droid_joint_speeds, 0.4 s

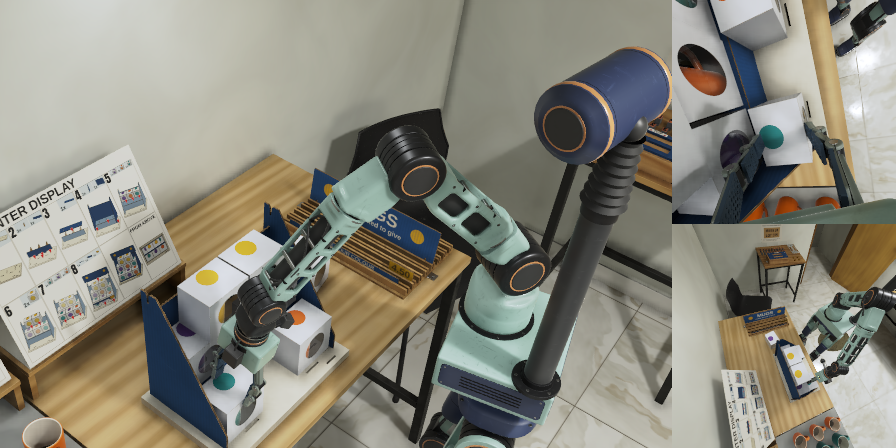R joints -44 39 -5 107 -17 28 -22, 453 294 108, 22 -6 -97, -95 22 -22, 72. Torso joints 443. Base. Camera -36 1201 1388, 25 -72 -64, -91 -40 9

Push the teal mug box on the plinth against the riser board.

[-0.05, -0.11, 0.00, 0.07, 0.00, 0.04, 0.03, 0.48, 0.000, 0.000, 0.000, 0.000]
